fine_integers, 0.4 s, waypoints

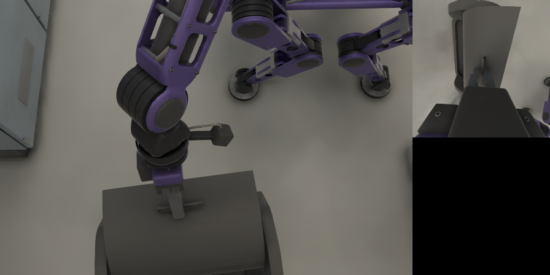R 362 635 547, -5 37 -93, 11 -92 -37, 13. Camera 303 755 1246, 2 -32 -95, -100 1 -2
36233,63503,54672,-27593,-1664,387,1292

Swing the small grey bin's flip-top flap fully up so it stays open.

36094,64860,56106,-27736,-1724,414,1271
